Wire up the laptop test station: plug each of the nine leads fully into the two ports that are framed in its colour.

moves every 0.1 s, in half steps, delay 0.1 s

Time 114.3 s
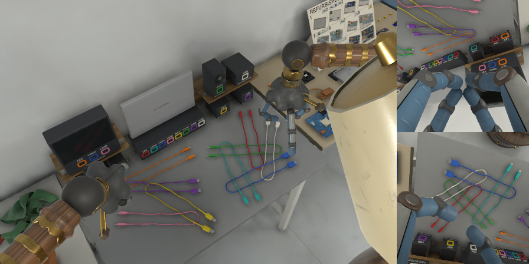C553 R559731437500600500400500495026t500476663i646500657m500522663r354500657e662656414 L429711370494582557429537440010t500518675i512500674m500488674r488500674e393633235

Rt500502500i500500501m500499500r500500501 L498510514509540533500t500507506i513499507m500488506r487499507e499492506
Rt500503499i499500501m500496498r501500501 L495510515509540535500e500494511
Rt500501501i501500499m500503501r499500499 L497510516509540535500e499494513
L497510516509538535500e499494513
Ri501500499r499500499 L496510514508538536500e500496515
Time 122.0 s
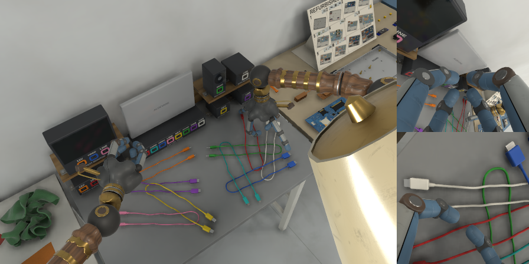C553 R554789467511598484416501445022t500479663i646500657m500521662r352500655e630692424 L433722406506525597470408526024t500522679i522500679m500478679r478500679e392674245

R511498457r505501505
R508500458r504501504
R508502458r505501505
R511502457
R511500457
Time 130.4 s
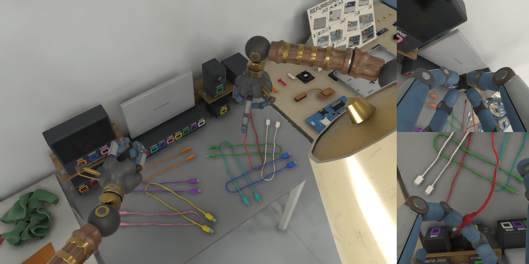C553 R537747470500600501404499529005t500486661i616500677m500510661r384500677e634674426 L433722406506525597470408526024t500522679i522500679m500478679r478500679e392675245

R480392471502482514500
R479396469504484521500e525474494
R477402468504484526500e529484489
R476406465504482530500e528498491
R473410464501482531500e526508492
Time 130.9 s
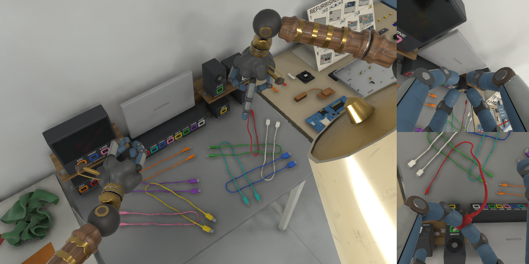C553 R531718462483599504402483513005t500486661i616500677m500510661r384500677e640664425 L433721406506525597470408526024t500522679i522500679m500478679r478500679e392674245

R471410463501482531500e520508494
R472412461501482531500e516510494
R470412460499482530500
R468414459499482532500
R466418458496482533500e497528501
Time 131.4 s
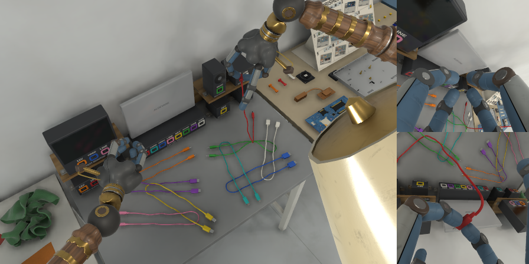C553 R522692451456590500410456495005t500486661i616500677m500510661r384500677e646665422 L433722406506525597470408526024t500522679i522500679m500478679r478500679e392675245

R466422458496480533500e493528501
R466422458496480533500e485538504
R467424457493480534500e482540505
R465428456491480535500e475544506
R464424458492482533500e465540509
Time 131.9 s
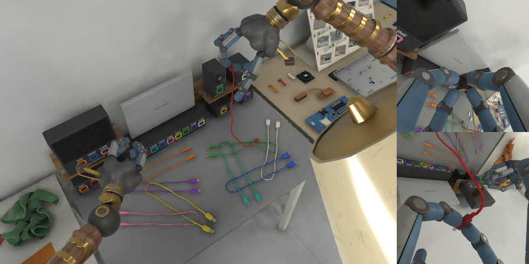C553 R511670439432572487430430483005t500486661i616500677m500510661r384500677e645673423 L433722406506525597470408526024t500522679i522500679m500478679r478500679e392675245

R461422454491484529500e462522511
R459418451494488524500e459500514
R461420454496494514500e458474516
R466426458e460456515
R478440470e471460511
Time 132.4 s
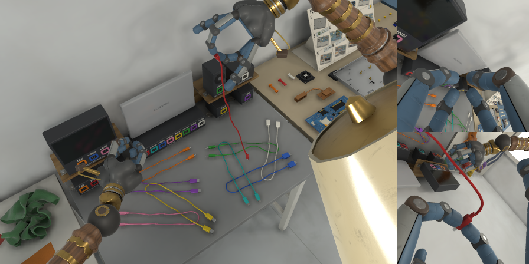C553 R500647427420554473450416480005t500486661i616500677m500510661r384500677e636674426 L433722406506525597470408526024t500522679i522500679m500478679r478500679e392675245

R490458484e484470506
R499478493e490486502
hold
R503498499 L503498499
hold
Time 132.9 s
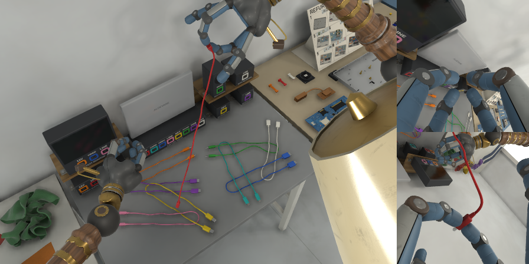C553 R497637423420553473451415480005t500486661i616500677m500510661r384500677e632666427 L433721406506525597470408526024t500522679i522500679m500478679r478500679e392674245

hold
hold
hold
hold
hold
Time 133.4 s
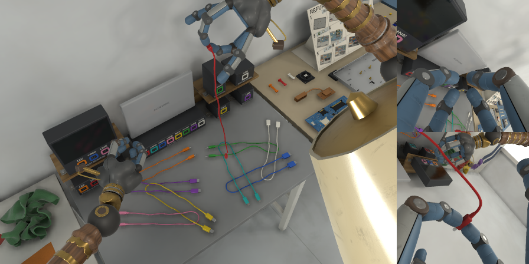C553 R497638423419553473451415480005t500486661i616500677m500510661r384500677e632667427 L433722406506525597470408526024t500522679i522500679m500478679r478500679e392674245

hold
hold
hold
hold
hold
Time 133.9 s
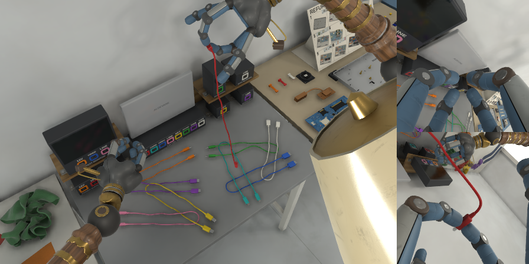C553 R497638423419553473451415480005t500486661i616500677m500510661r384500677e632667427 L433722406506525597470408526024t500522679i522500679m500478679r478500679e392674245

hold
hold
hold
hold
hold
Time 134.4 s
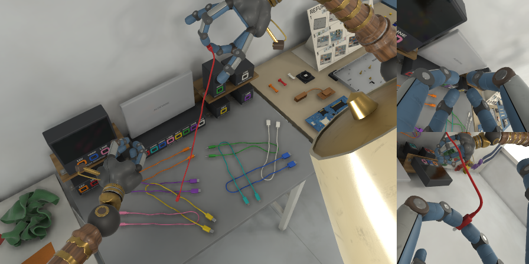C553 R497638423419553473451415480005t500486661i616500677m500510661r384500677e632667427 L433722406506525597470408526024t500522679i522500679m500478679r478500679e392674245

hold
hold
hold
hold
hold
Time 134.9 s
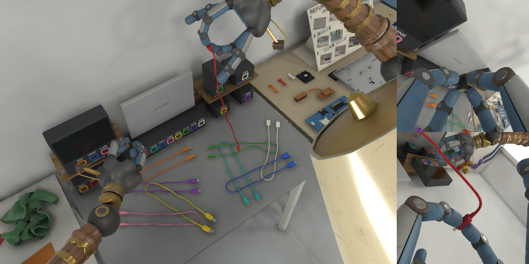C553 R497638423419553473451415480005t500486661i616500677m500510661r384500677e632667427 L433722406506525597470408526024t500522679i522500679m500478679r478500679e392674245

hold
hold
hold
hold
hold
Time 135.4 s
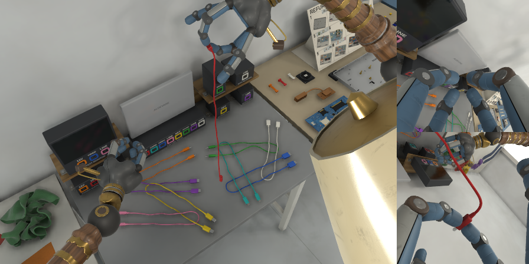C553 R497638423419553473451415480005t500486661i616500677m500510661r384500677e632667427 L433722406506525597470408526024t500522679i522500679m500478679r478500679e392674245

hold
hold
hold
hold
hold
